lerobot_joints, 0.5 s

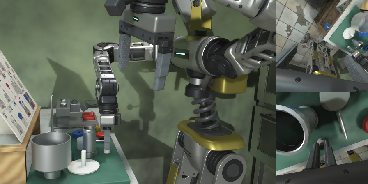R joints 87 15 -110 102 82 -71 101, 369 -14 43, 0 -1 -100, -22 -98 1, 11. L joints 145 72 -123 94 -59 104 -136, 380 375 351, 0 -25 -97, 34 -91 24, 110. Torso joints 478. Base. Camera 544 894 416, -29 -94 -19, -96 29 4
{"right_j1.pos": 86.8, "right_j2.pos": 15.4, "right_j3.pos": -109.6, "right_j4.pos": 101.8, "right_j5.pos": 82.4, "right_j6.pos": -71.1, "right_j7.pos": 100.7, "right_grip.pos": 10, "left_j1.pos": 145.1, "left_j2.pos": 72.2, "left_j3.pos": -123.0, "left_j4.pos": 93.8, "left_j5.pos": -58.9, "left_j6.pos": 103.8, "left_j7.pos": -136.3, "left_grip.pos": 100, "t1.pos": 478.0, "forward.pos": 0.0, "left.pos": 0.0, "turn_left.pos": 0.0}

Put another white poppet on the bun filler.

{"right_j1.pos": 89.4, "right_j2.pos": 17.7, "right_j3.pos": -107.6, "right_j4.pos": 104.5, "right_j5.pos": 84.7, "right_j6.pos": -73.2, "right_j7.pos": 99.6, "right_grip.pos": 0, "left_j1.pos": 145.1, "left_j2.pos": 72.2, "left_j3.pos": -123.0, "left_j4.pos": 93.8, "left_j5.pos": -58.9, "left_j6.pos": 103.8, "left_j7.pos": -136.2, "left_grip.pos": 100, "t1.pos": 478.1, "forward.pos": 0.0, "left.pos": 0.0, "turn_left.pos": 0.0}
